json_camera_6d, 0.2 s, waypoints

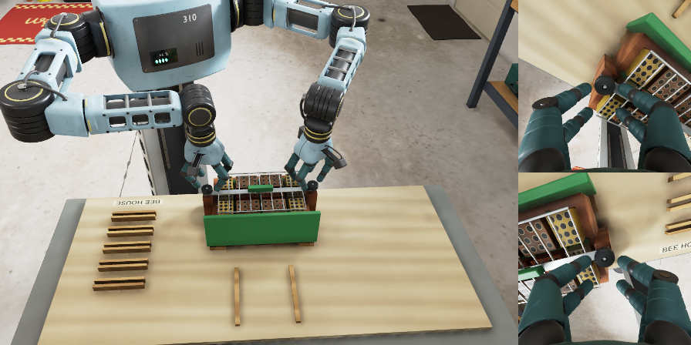R -118 16 1005, 2 67 75, -98 -13 14, 32, tips 19 -24 131, 19 24 131, -19 24 131, -19 -24 131. L 115 10 1014, -6 68 73, -81 40 -44, 32, tips 19 24 131, 19 -24 131, -19 -23 131, -19 23 131. Base. Camera 1681, 0 -74 -67
{"right": {"position": [-0.118, 0.016, 1.005], "rotation": [-0.185, 0.735, -0.653, -0.983, -0.126, 0.136], "gripper": 0.032, "thumb": [0.019, -0.024, 0.131], "index": [0.019, 0.024, 0.131], "middle": [-0.019, 0.024, 0.131], "ring": [-0.019, -0.024, 0.131]}, "left": {"position": [0.115, 0.010, 1.014], "rotation": [0.589, 0.617, -0.522, -0.805, 0.396, -0.441], "gripper": 0.032, "thumb": [0.019, 0.024, 0.131], "index": [0.019, -0.024, 0.131], "middle": [-0.019, -0.023, 0.131], "ring": [-0.019, 0.023, 0.131]}, "base": [0.000, 0.000, 0.000]}

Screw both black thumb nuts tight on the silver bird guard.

{"right": {"position": [-0.129, 0.016, 1.004], "rotation": [0.389, 0.695, -0.605, -0.920, 0.262, -0.291], "gripper": 0.031, "thumb": [0.019, -0.024, 0.131], "index": [0.019, 0.024, 0.131], "middle": [-0.019, 0.023, 0.131], "ring": [-0.019, -0.023, 0.131]}, "left": {"position": [0.108, 0.016, 1.007], "rotation": [0.938, 0.302, -0.173, -0.332, 0.633, -0.699], "gripper": 0.033, "thumb": [0.019, 0.024, 0.131], "index": [0.019, -0.025, 0.132], "middle": [-0.019, -0.024, 0.131], "ring": [-0.019, 0.023, 0.131]}, "base": [0.000, 0.000, 0.000]}
